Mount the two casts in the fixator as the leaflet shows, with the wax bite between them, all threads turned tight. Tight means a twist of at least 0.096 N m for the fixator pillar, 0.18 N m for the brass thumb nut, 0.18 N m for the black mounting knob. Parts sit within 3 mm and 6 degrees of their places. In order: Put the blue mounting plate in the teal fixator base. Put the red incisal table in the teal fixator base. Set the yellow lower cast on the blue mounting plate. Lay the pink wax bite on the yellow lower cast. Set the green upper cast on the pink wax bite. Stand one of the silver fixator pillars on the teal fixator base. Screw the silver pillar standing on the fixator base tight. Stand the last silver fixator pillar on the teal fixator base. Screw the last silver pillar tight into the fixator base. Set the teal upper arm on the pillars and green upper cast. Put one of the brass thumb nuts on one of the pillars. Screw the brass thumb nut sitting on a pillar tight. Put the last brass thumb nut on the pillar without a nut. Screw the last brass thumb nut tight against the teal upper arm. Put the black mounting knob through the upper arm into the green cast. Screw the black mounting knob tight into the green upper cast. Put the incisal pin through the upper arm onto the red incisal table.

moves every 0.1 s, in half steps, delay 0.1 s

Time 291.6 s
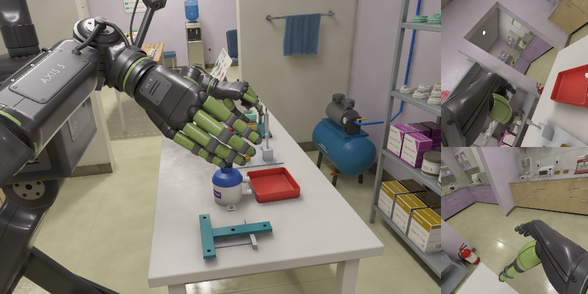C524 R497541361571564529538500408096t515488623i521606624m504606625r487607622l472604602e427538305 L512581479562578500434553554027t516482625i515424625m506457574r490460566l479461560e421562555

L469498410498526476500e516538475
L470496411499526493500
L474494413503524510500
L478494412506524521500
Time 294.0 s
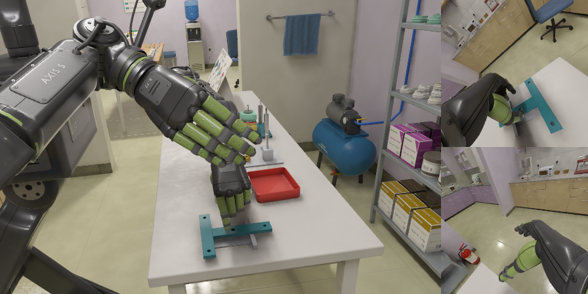C524 R497541361571564529538500408096t515488623i521606624m504606625r487607622l472604602e427538305 L489609398500600500487500599027t515483625i515424625m506457574r490460566l479461560e462556493

L493522508
L492532509
L493538508
L497534505500498500500
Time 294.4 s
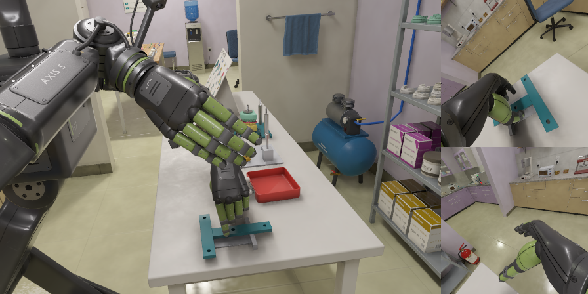C524 R497541361571564529538500408096t515488623i521606624m504606625r487607622l472604602e427538305 L488615399500600500487500599027t515483625i515424625m506457574r490460566l479461560e461559494

L497526503
L498512501
hold
hold
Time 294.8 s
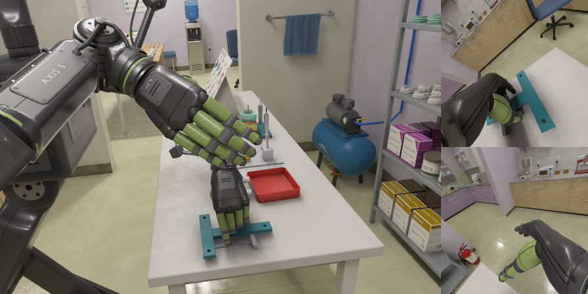C524 R497541361571564529538500408096t515488623i521606624m504606625r487607622l472604602e427538305 L488620399500600500486500599027t515483625i515424625m506457574r490460566l479461560e461562494

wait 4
L498498504
hold
hold
hold
Lt500494500i500505500
hold
Lt500494500i500505500
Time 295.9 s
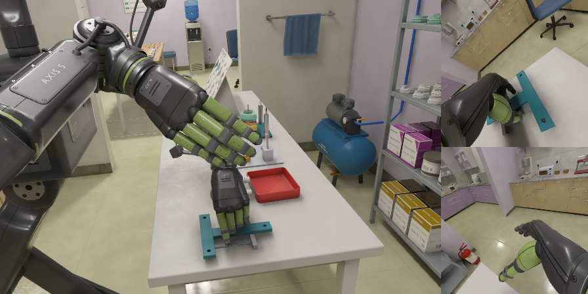C524 R497541361571564529538500408096t515488623i521606624m504606625r487607622l472604602e427538305 L488620400500600500486500599026t515481625i515425625m506457574r490460566l479461560e461563494

Lt500495500i500505500
Lt500495500i500505500
Lt500495500i500505500
Lt500499500i500505500
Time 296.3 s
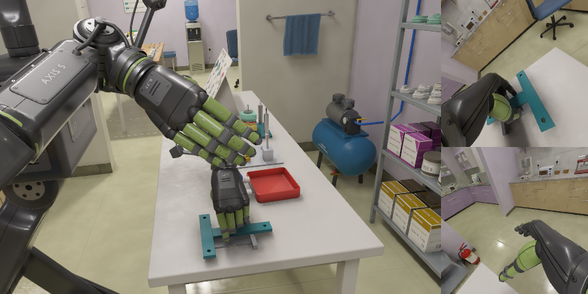C524 R497541361571564529538500408096t515488623i521606624m504606625r487607622l472604602e427538305 L488620400500600500486500599015t515474625i515432625m506457574r490460566l479461560e461563494

Lt500495499i500505499
Lt501484495i502515495m500500498r500500498l500499498
Lt503473491i504523491m500500497r500500497l501500497
Lt503471489i504526490m500500497r500500497l501500497
Li504527489m500500497r500500497l501499497
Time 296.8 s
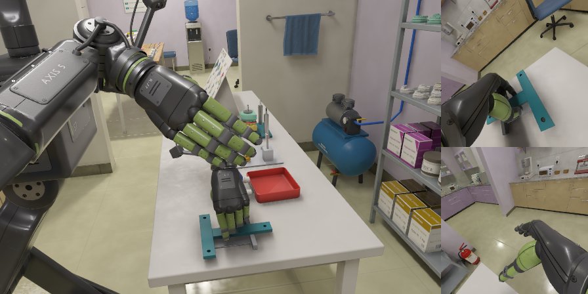C524 R497541361571564529538500408096t515488623i521606624m504606625r487607622l472604602e427538305 L488620400500600500486500599011t515472624i515435625m506457572r490460564l479461558e461563494

Lm500500497r500500497l501500498
Lm500500497r500500497l500500498
Lm500500497r500500497l500500498
L498490501
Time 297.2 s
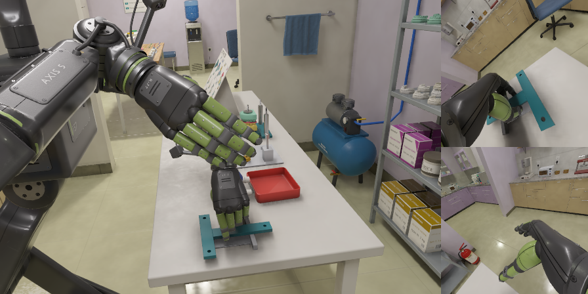C524 R497541361571564529538500408096t515488623i521606624m504606625r487607622l472604602e427538305 L488620400500600500486500599011t515471624i515435625m507456568r490460560l479460555e461563494

L498478501m500500497r500499497l500499498
L497464503499496498500
L496454508499490498500m500500497l500499498
L499444518500482500500m500499498r499499499e508458519
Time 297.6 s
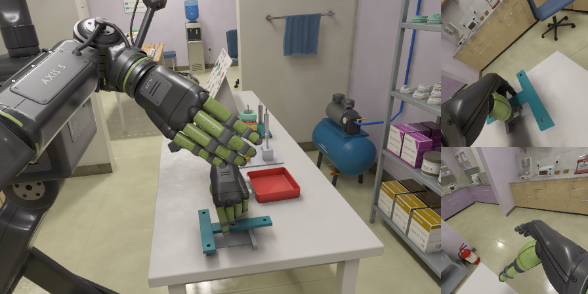C524 R497541361571564529538500408096t515488623i521606624m504606625r487607622l472604602e427538305 L488615400500600500484500599011t515471624i515435625m507456565r490459557l479459552e461561495

L501436530500472500500e505454532
L503434539500464500500e501454540
L504434543500462500500r500499499l500499499
L504436543500464500500
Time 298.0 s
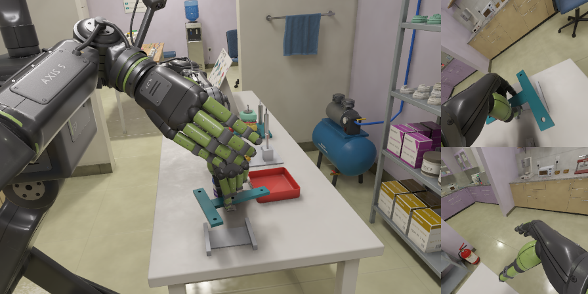C524 R497541361571564529538500408096t515488623i521606624m504606625r487607622l472604602e427538305 L489602407500600500462500592011t515471624i515435625m507455563r490458557l478459551e462551502

L504434543498464501500
L505438547498462501500
L507444553500462500500
L508450558500462500500
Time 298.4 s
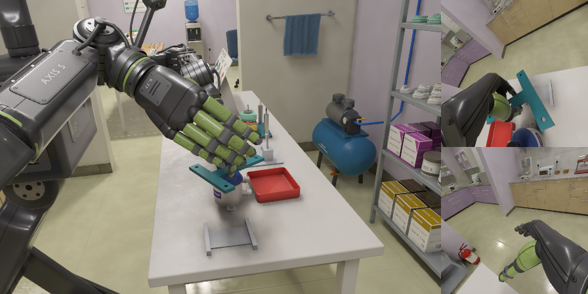C524 R497541361571564529538500408096t515488623i521606624m504606625r487607622l472604602e427538305 L491588417500600499437501578011t515471624i515435625m507455563r490458556l478458550e461543510

L507458563500464500500
L508464568500464500500
L511470571501462502500
L509476572501464502500e480476539
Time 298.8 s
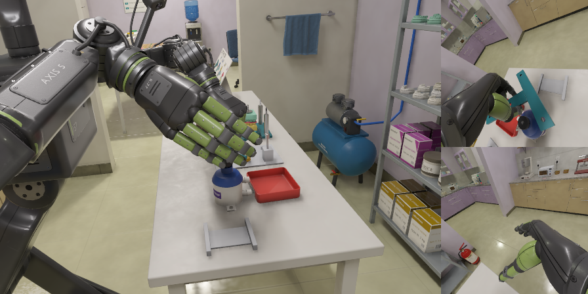C524 R497541361571564529538500408096t515488623i521606624m504606625r487607622l472604602e427538305 L494580431501600499418501557011t515471624i515435625m507455563r490458556l478458550e457537519

L510480574500464500500
L510484574500462500500
L510486574500462500500
L512490575500464500500
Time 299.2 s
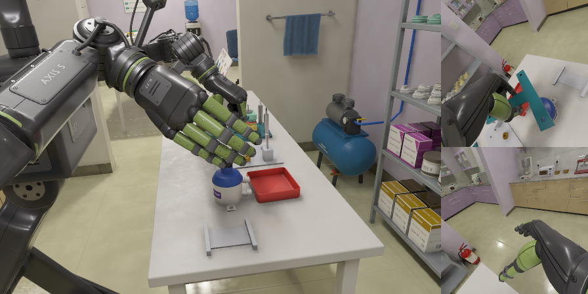C524 R497541361571564529538500408096t515488623i521606624m504606625r487607622l472604602e427538305 L497576447500600499405501531011t515471624i515435625m507455563r490458556l478458550e453534528

L512494575500464500500
L510496577500462500500
L509498575500464500500e479496528
L510498577501464502500e479490525
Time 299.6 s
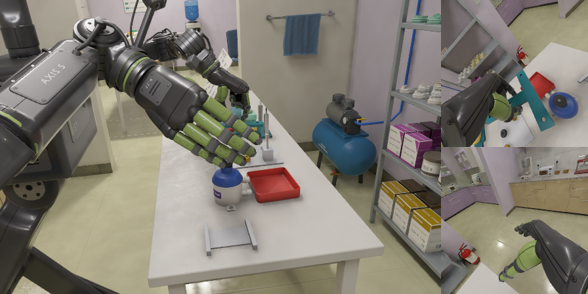C524 R497541361571564529538500408096t515488623i521606624m504606625r487607622l472604602e427538305 L500575463501600499400501502011t515471624i515435625m507455563r490458556l478458550e447534536

L512496575501464502500
L512496575500462500500
L512498575500462500500
L510498574500464500500
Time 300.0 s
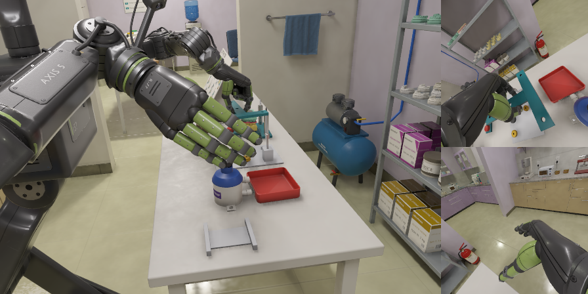C524 R497541361571564529538500408096t515488623i521606624m504606625r487607622l472604602e427538305 L503575480500600499403500474011t515471624i515435625m507455563r490458556l478458550e443533541

L510496577500464500500
L510496577500462500500
L510498574500462500500e486498514
L512498575500464500500e489494509
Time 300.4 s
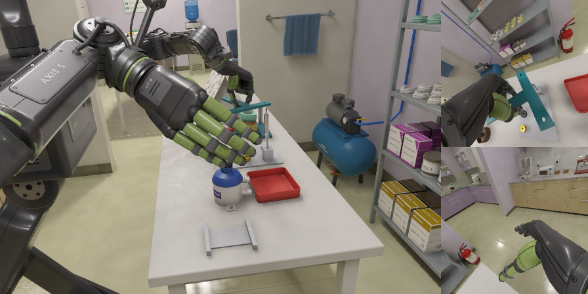C524 R497541361571564529538500408096t515488623i521606624m504606625r487607622l472604602e427538305 L505575497500600499415500448011t515471624i515435625m507455563r490458556l478458550e439534546

L512498575500464500500
L510498574500462500500
L510498574500462500500
L512498575500464500500
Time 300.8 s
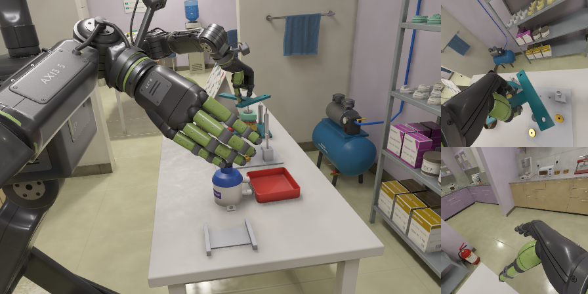C524 R497541361571564529538500408096t515488623i521606624m504606625r487607622l472604602e427538305 L509576513500600499433499426011t515471624i515435625m507455563r490458556l478458550e436533548

L510500574500464500500
L512502572500464500500e503500497
L512502572500462500500e506498495
L510502574500462500500e508500494
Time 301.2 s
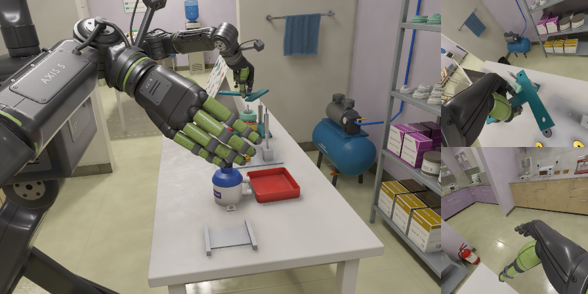C524 R497541362571564529538500408096t515488623i521606624m504606625r487607622l472604602e427538305 L512577530500600499457499410011t515471624i515435625m507455563r490458556l478458550e435534549

L510506574500464500500e509502492
L510510574500464500500e514504489
L512510572502462499500e514506486
L511518568502462499500e521508481
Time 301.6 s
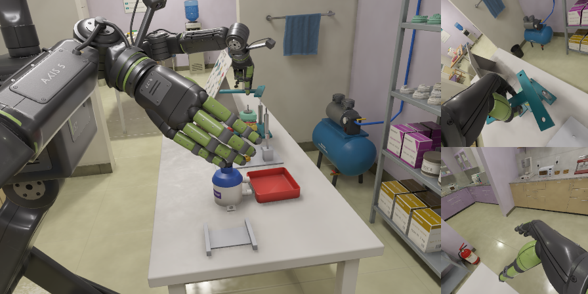C524 R497541362571564529538500408096t515488623i521606624m504606625r487607622l472604602e427538305 L515579546500600499484499401011t515471624i515435625m507455563r490458556l478458550e437534547

L510524564500464500500
L507534551500472500500
L503542526500486500500
L499534506502496499500
